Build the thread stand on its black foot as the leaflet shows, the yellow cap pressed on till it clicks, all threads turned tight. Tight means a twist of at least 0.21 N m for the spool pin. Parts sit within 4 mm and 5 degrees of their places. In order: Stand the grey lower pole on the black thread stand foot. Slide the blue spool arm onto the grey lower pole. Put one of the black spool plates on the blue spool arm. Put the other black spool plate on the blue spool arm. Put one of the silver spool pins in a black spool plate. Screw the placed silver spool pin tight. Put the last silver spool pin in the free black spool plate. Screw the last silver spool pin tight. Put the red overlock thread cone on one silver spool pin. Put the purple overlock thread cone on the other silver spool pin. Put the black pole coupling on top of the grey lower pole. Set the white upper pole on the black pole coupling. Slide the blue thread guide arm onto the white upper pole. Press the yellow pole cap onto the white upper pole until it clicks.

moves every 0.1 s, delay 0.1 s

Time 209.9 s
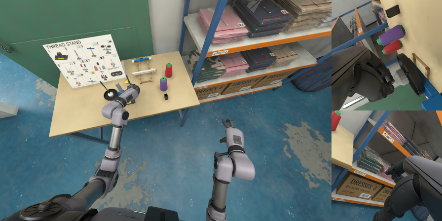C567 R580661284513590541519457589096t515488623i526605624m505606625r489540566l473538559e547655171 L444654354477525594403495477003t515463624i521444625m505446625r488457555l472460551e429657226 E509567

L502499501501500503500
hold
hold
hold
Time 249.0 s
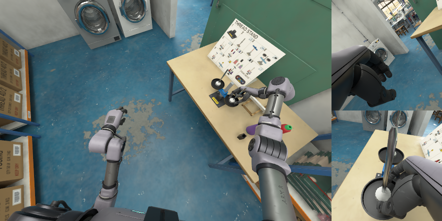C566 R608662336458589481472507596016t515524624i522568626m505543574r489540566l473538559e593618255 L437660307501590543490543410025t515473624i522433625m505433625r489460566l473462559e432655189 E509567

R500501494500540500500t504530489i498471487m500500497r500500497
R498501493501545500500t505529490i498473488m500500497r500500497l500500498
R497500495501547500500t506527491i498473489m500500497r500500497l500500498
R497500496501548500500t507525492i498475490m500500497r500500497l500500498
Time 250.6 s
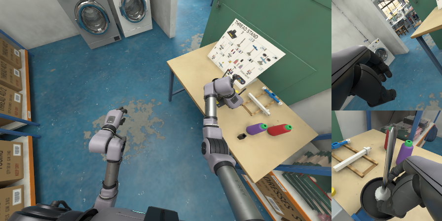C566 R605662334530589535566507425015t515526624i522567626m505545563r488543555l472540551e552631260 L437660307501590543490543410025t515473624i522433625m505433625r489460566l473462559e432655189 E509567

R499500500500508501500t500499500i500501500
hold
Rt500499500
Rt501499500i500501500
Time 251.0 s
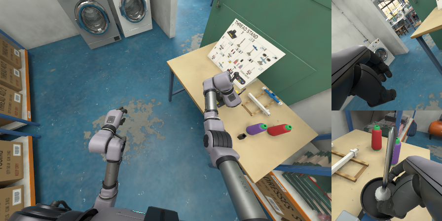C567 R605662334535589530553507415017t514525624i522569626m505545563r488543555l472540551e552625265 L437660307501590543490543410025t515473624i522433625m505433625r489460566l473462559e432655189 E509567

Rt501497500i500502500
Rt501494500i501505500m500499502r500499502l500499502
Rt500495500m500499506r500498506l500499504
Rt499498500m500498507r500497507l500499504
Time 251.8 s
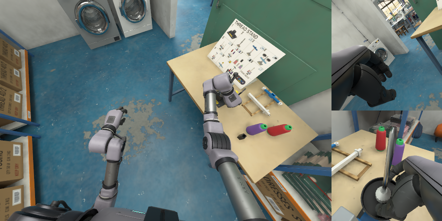C566 R605662334532589532561506421024t515519624i523574626m505543572r489540564l473538557e552628262 L437660307501590543490543410025t515473624i522433625m505433625r489460566l473462559e432655189 E509567

R505499497500458500500
R506499497500451500500
R507499498500448500500
R507499500501447500500
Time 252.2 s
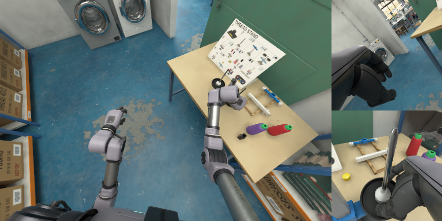C567 R606662334506589544596507472024t514519624i523574626m505543574r489540566l473537559e554643246 L437660307501590543490543410025t515473624i522433625m505433625r489460566l473462559e432655189 E509567

R506499502501447501500
R506499503500447501500
R505499504500446501500t501500500
R504499505500447501500
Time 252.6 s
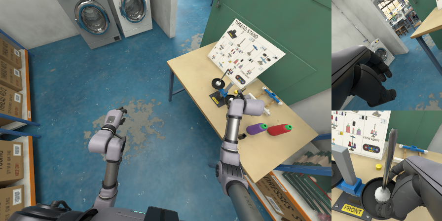C567 R607662334472590535586507551024t514519624i523574626m505543574r489540566l473537559e573647233 L437660307501590543490543410025t515473624i522433625m505433625r489460566l473462559e432655189 E509567

R504499506500447501500
R504499507500447502500
R502500506500450502500
R501500506500457502500i500499500
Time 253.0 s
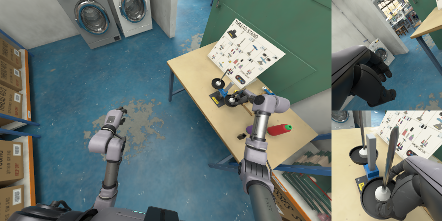C567 R608662335456590503523508597024t515519624i523574626m505543574r489540566l473537559e591635237 L437661307501590543490543410025t515473624i522433625m505433625r489460566l473462559e432655189 E509567

R499500504500465501500t500504500i500495500
R498499503500475500500i500494500
R499500501500486500500t500504500i500494500
R500500500500496500500t500504500i500496500
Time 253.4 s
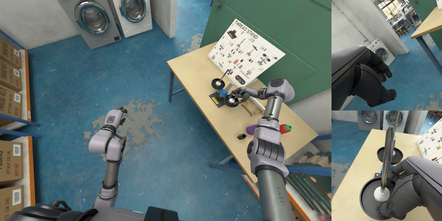C566 R608662336459589480470508595019t515522624i523570626m505543574r489540566l473537559e593617256 L437660307501590543490543410025t515473624i522433625m505433625r489460566l473462559e432655189 E509567

R501501498500507500500i500495499
R501501498500518499500t501516496i499483494m500500498r500501498l500501498
R500501496499529499500t502527491i498473489m500500497r500500497l500500497
R500500495500538500500t503524492i498477490m500500497r500500497
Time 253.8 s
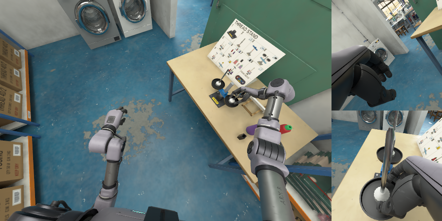C566 R608662336458589483478508597015t515524624i522566625m505543573r489540565l473538559e593621252 L437660307501590543490543410025t515473624i522433625m505433625r489460566l473462559e432655189 E509567

R500500494501544501500t505523493i498477491m500500497r500500497l500500498
R498501494501547500500t506520494i498478492m500500497r500500497l500500498
R497500495501548500500t506518495i498480493m500500497r500500497l500500498
R496500496501548500500t506516496i498482494m500500497r500501497l500500498
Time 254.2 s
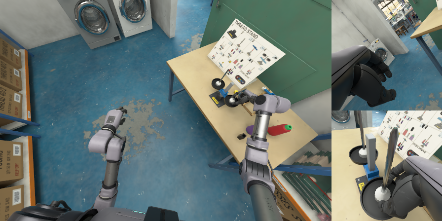C567 R608663335457589511540508592012t512527623i522565625m505543569r489540561l473538556e589639234 L437661307501590543490543410025t515473624i522433625m505433625r489460566l473462559e432655189 E509567

R496500497501548500500t506513497i499484495m500500497r500501497l500501498
R495501497500549500500t506512498i499486496m500500497l500501498
R495501498500548499500t505511498i499487496r500501498l500501498
R494500500500548499500t504510498i499488497m500501498
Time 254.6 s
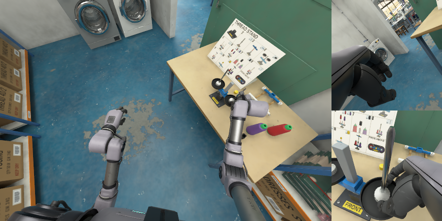C567 R607662334475589538591508542014t514526624i522565625m505543565r488541557l473538553e570648233 L437660307501590543490543410025t515473624i522433625m505433625r489460566l473462559e432655189 E509567

R493500501499548499500t503510498i499490497r500501499l500501499
R493501502499548499500t503509498m500501499r500501500
R494501503500548499500t503508498i499491497m500501499r500501500l500501499
R494500504500549499500i499492498
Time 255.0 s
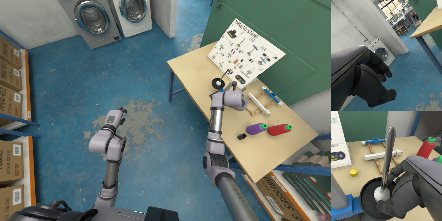C567 R606663334507589545596507472015t515525624i522565625m505544563r488542556l472539551e554643245 L437660307501590543490543410025t515473624i522433625m505433625r489460566l473462559e432655189 E509567

R495500504499543499500t503510498i499490497
R496500504499533500500t503514497i499485495
R498500502500521500500t501507499i499492498
R499500501t500499500i500499500
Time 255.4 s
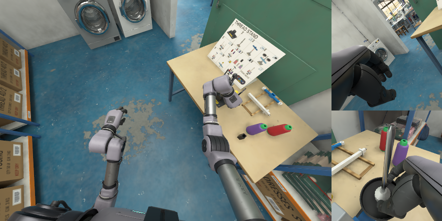C567 R605663334533589532561506421014t515526624i522566625m505545562r488543556l472540551e552628262 L437660307501590543490543410025t515473624i522433625m505433625r489460566l473462559e432655189 E509567

R499500501499503501500i500501500
R499500500t501499500
Rt501499500i500501500
Rt500498500
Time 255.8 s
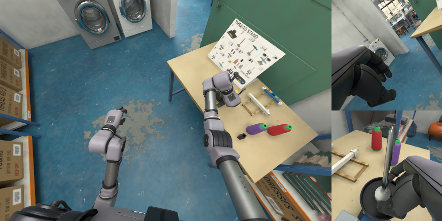C567 R605663334536589529553506415017t515524624i522568626m505545562r488543556l472540551e552624265 L437660307501590543490543410025t515473624i522433625m505433625r489460566l473462559e432655189 E509567

Rt500495500i500504500m500500501l500500501
Ri501506499m500499505r500498504l500499504
Ri500504500m500499506r500497506l500499504
R500500500500497500500m500500506r500497507l500499505
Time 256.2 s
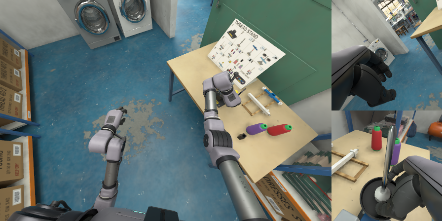C567 R605663334535589529553506416023t515520624i523573625m505544566r488542558l473539553e552624265 L437660307501590543490543410025t515473624i522433625m505433625r489460566l473462559e432655189 E509567

R501499499501489500500m500500506r500499506l500499504
R501499497501480500500m500499505l500499504
R502499496500470500500
R504499497500461500500m500500502
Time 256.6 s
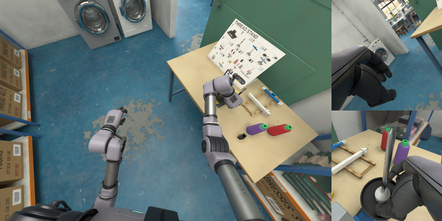C567 R605662334527589537571507430024t515519624i523573626m505543573r489540565l473538559e551631260 L437660307501590543490543410025t515473624i522433625m505433625r489460566l473462559e432655189 E509567

R506499498500454500500
R507500498500449500500
R507500499501447500500
R507499501501447500500
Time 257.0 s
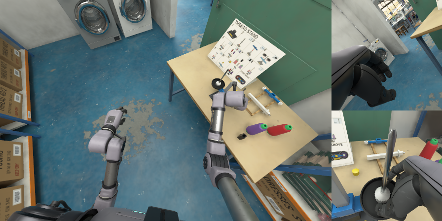C567 R606662334496589545600507494024t515519624i523573626m505544574r489540566l473538559e555645243 L437660307501590543490543410025t515473624i522433625m505433625r489460566l473462559e432655189 E509567

R506499503501447500500
R505499504501446500500
R505500505500445500500
R505499505500447501500
